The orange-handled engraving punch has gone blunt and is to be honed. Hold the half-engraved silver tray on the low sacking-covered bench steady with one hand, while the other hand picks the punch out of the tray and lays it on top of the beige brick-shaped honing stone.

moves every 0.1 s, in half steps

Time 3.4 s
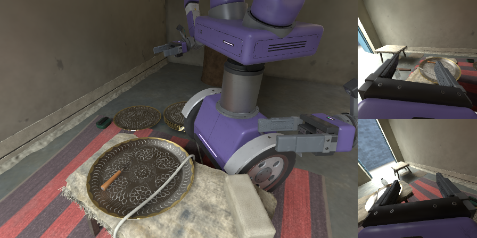C533 R475572504417507445445510583094e516503574 L542565333400507504506529596094e606487344

hold
R499502495499498497500 L495504501502500497500
R498508487498496492500 L489508503508500491500
R495514476496492484500 L479514504514500483500
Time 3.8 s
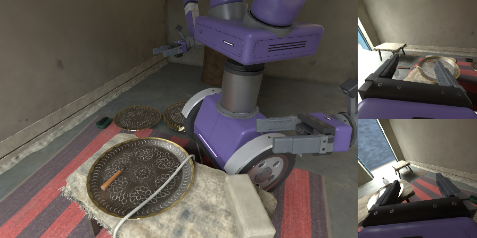C533 R474573502419510443444513582094e515503574 L541566334401512504507525597094e605486343

R492518465492488477500 L471520506518500476500
R492520458493486473500 L463524509520500470500
R492522454494484471500 L461526512521502468500
R492524449492484470500 L459528511521500468500
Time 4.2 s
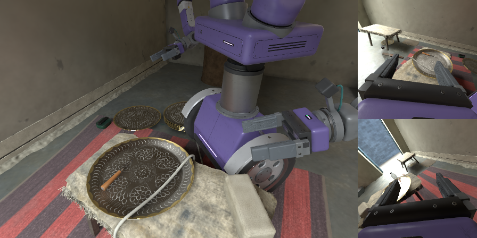C533 R473577493428521434440529574094e507501571 L533571336405531508511509599094e597480341

R493526448493484468500 L459528511521498468500
R494526446495482469500 L457528514520498465500
R495524444495482469500 L456528516520498465500
R495524444496484470500 L453528517517498466500
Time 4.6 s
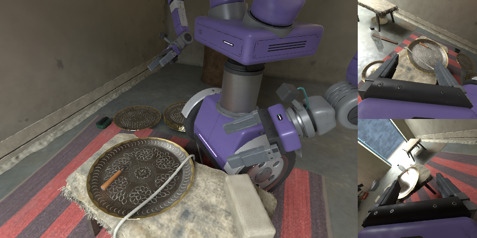C533 R471583482443533424440546565094e496499564 L524578339416552512509491599094e586474340

R497526441497484468500 L453528517516498465500
R497528438497484468500 L450530519516496465500
R499528435499482469500 L447530520514494464500
R501528431500482468500 L443532523512494463500
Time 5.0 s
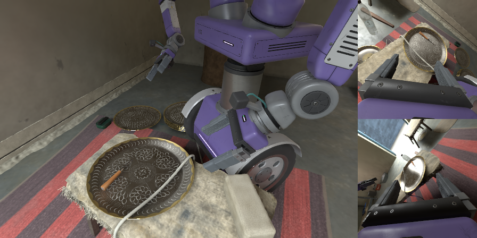C533 R471589468462542418444560557094e486499555 L513584343431570517502479598094e572470340

R502528429502484469460 L439532522510494462460
R502530425504486470460 L432536525508490463460
R505532420505484468460 L428536528505488464460
R505536415507486467500 L422540531504486465500
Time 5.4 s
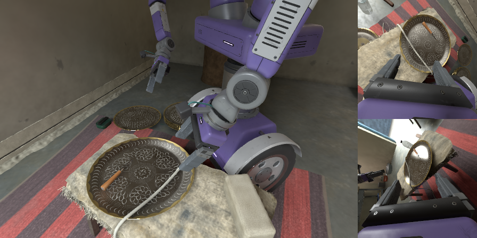C533 R472595451483551416454571553083e476501542 L498592349451586517489475596077e554470343

R505538411509488468460 L415542532498482467460
R507538412512490472460 L416544533495480472472e412534532
R510536415511492476460 L422540531492478477500e457552510
R510536418513496477471 L425538526489474482500e473564503
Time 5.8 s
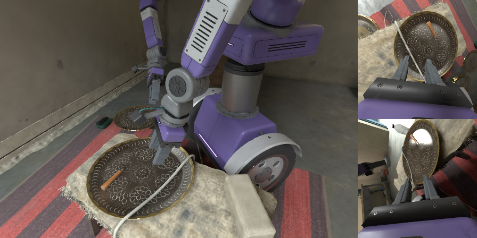C533 R473603433499559419465575556025e469507525 L481601356467594507470482594042e536477349

R510540415515498478500 L421540524486470488500
R509544413516502479500 L416544525483468493500
R512546412520504481500 L420544526482466499500
R513548413521508484500 L427542522482466503500
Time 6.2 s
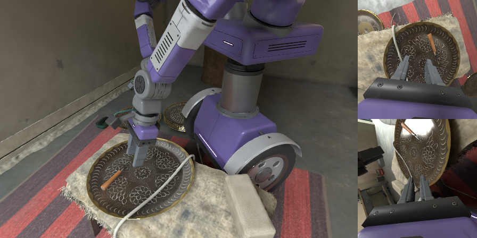C533 R476613414508569428477572566018e466512505 L464610361471595489448494585042e526492354

R514552416521514487500 L433540519482466508500
R513554417522516490500 L441540519482466511500
R514554420521520491500 L447538516485466514500
R513554429519520495500 L450538515488470514500
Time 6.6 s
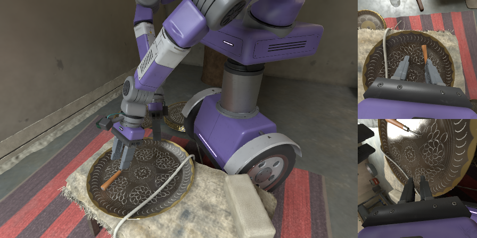C533 R479625397505578438492562578018e470514475 L452618365469590471429498570042e517507364

R512546443514516496500 L453540514489476512500
R510538455508510498500 L457540514490482510500
R509528468 L468532512494490506500
R507518481502502501500 L480522507498496503500
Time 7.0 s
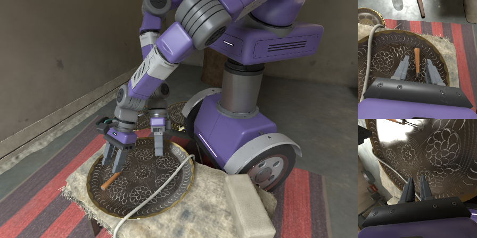C533 R481632388503581442497558581018e479519461 L444626367468587462421498562042e512519375

hold
R499500497 L497502501
hold
R500500500
R500504500
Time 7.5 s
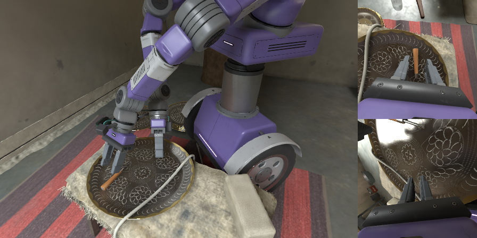C533 R481632387502582442497558581018e480520459 L443626368467587462421497562042e512521377

R500514500
R500520500
R502520501
R499518502
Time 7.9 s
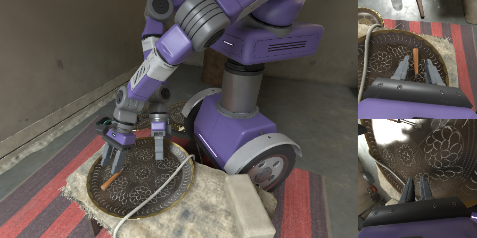C533 R481636387502581442497558581018e481524460 L443626368467587462421497562042e512521377

R500514504
R500508504
R500506504
R500506504
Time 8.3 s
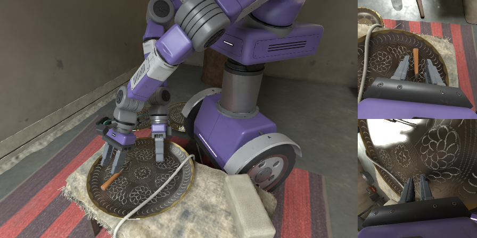C533 R481638388502581442497558581018e482526461 L443626368467587462421497562042e512520377

R500508504
R501510505
hold
R501508505
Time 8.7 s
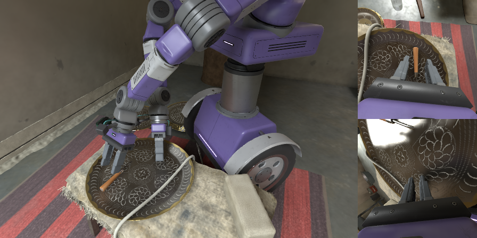C533 R481638388502581441497559581016e481527462 L443626368467587462421497562042e512521377

hold
hold
R501508505
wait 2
L496512495
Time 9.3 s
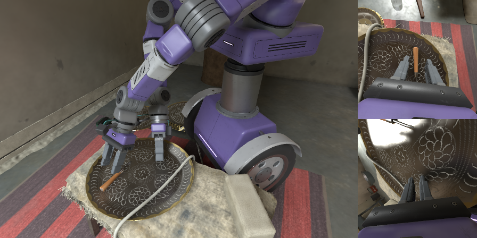C533 R481638388502581441497559581016e481527463 L443626368467587462421497562042e512521377

L493526492
L493538489500502500500
L493542489
L493536492
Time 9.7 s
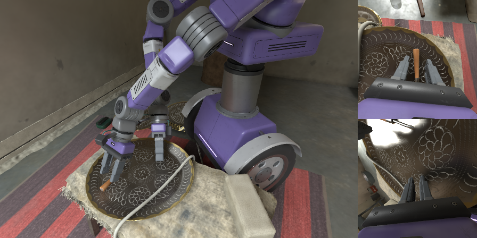C533 R481638388502581441497559581016e481527463 L442634365467587463422497562042e512528382

L496526495
L496518495
R501510505 L498514499
L498506499
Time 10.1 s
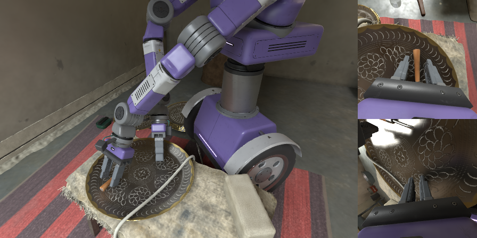C533 R481638388502581441497559581016e481527463 L441638365467587463422497562042e513534387

R501508505
hold
L500502500500500500460
L500502500500500500460
L500500500500500500460
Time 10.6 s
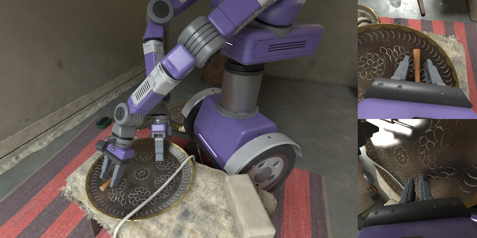C533 R481638388502581441497559581016e481527463 L441638365467587462422497562042e513534388

hold
L498500499500500500460
hold
L500502500
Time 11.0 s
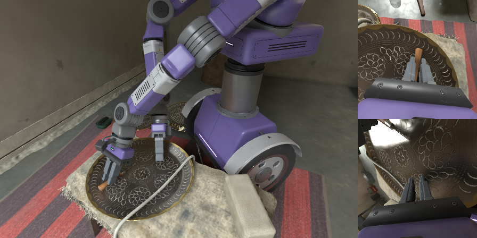C533 R481638388502581441497559581016e481527462 L441638365467587462422497562014e513534388

hold
hold
R501508505
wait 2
L500492500
L503480499
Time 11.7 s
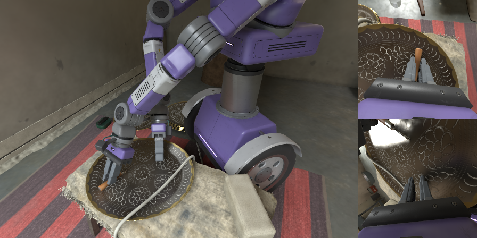C533 R481638388502581441497559581016e481527463 L441637365467587463422497562014e513533387

L508464498
L519450495501498498500
L539438485501494498500
L560436477502490497500
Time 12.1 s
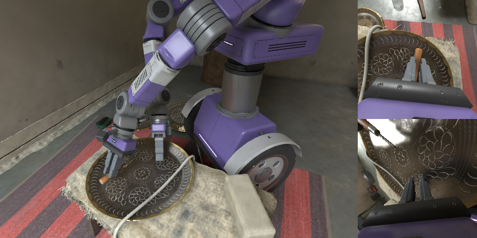C533 R481638388502581441497559581016e481527462 L445627363468587462421497561014e513521375

L578444469502488497500
L590456464502486497500
L597468464502484497500
L600476463501482498500
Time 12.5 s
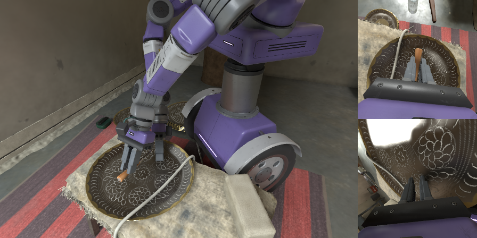C533 R481638388502581441497559581016e481527463 L463617356473588460415498553014e522507359

L600482463501480498500
L602486464501480498500
L603490465499480497500
L603494465499480497500
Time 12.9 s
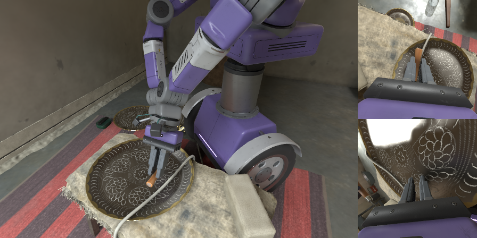C533 R481638388502581441497559581016e481527463 L485613349480588457409498540014e534501349

L603496465499480497500
L602498467500478500500
L604500468500478500500
L603502469498476499500
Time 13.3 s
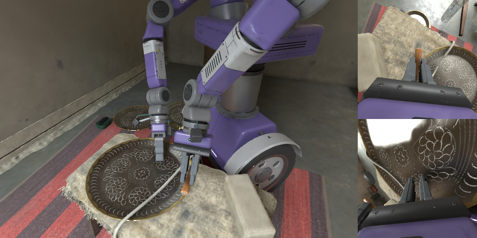C533 R481638388502581441497559581016e481527463 L507613342487588454403499526014e547499343

L605504470498476499500
L604506472497476501500
L603510474497474501500
L600512475497476501500e578512489
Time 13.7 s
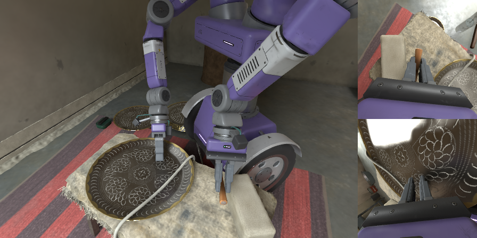C533 R481638388502581441497559581016e481527463 L529614336495587451400499507014e562499339

L585516480498482499500e577520494
L567518483498486499500e565522499
L544520488e546520501
L526518494e531516502
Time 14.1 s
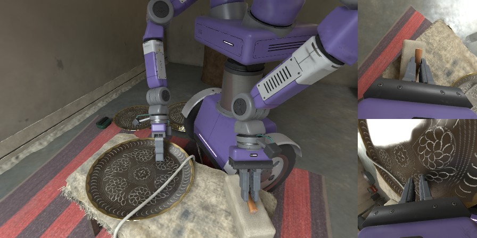C533 R481638388502581441497559581016e481527462 L544617332501587450400499497014e575503338

L513512498
hold
hold
hold
L499506502
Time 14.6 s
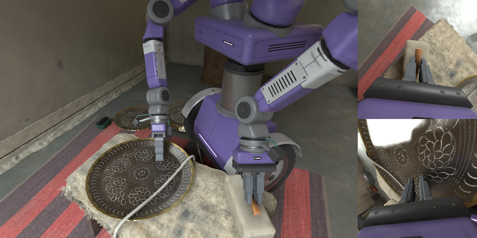C533 R481638388502581441497559581016e481527462 L546619332501587450400499497014e577504338

L499514502
L499514502
L500512500
L500508500
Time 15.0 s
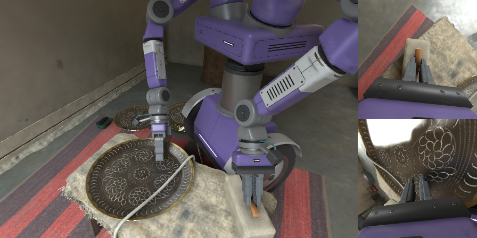C533 R481638388502581441497559581016e481527462 L546622332501587450400499497014e577507339

L499506497500498500534
L499504497
hold
hold
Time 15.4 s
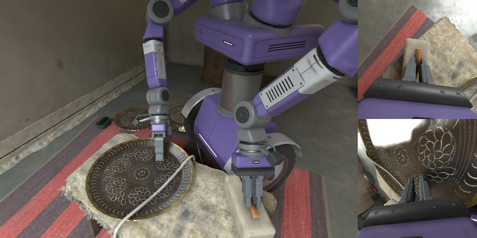C533 R481638388502581441497559581016e481527462 L546622332501587450400499496014e577507339

hold
hold
hold
hold
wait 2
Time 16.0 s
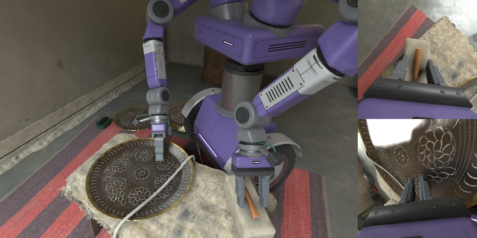C533 R481638388502581441497559581016e481527462 L546622332501587450400499496048e577508339

R500498507 L501490503
R500488512503500499540 L499480506500500500540
R500470512502500501540 L499464509500500500540
R499452513502500501540 L499452513500500500540
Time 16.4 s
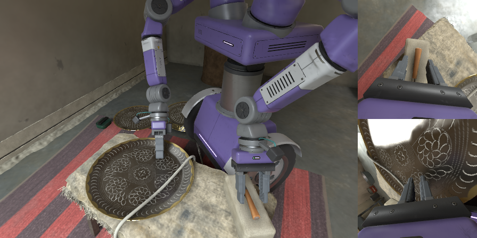C533 R481635390502581442497558581018e479522461 L546618333501587450400499496048e577504338

R500438521500500500540e478420485 L502438517500500500540
R499432525500500500540e478416494 L500430521500500500535
R499436522500498500540e481426501 L501434519
R501448519501498498540e485440505 L499446518
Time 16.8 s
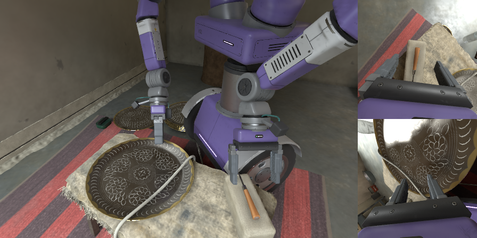C533 R481621395502581442497558581057e475505460 L546604337501587450400499496094e578493337

R501462514501500498537e490456506 L500462512
R499474509 L499474509
R500488504 L500488504
hold
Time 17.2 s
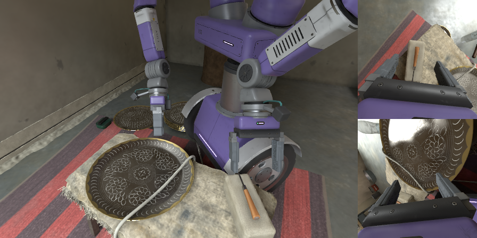C533 R481615397502582442497558582094e473499460 L546598339501587450400499496094e578488337

hold
hold
hold
hold
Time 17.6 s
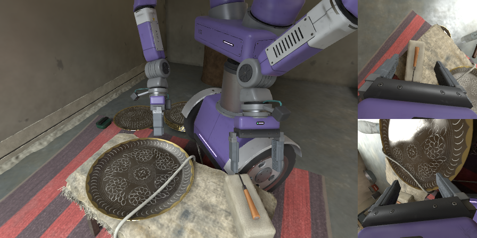C533 R481615397502582442497558582094e473499460 L546598339501587450400499496094e578488337

hold
hold
hold
hold
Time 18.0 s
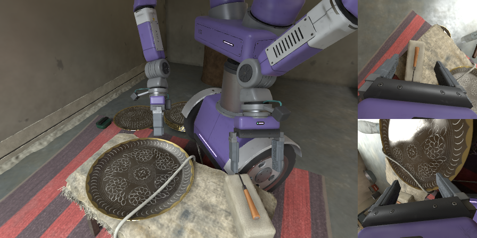C533 R481615397502582442497558582094e473499460 L546598339501587450400499496094e578488337

done
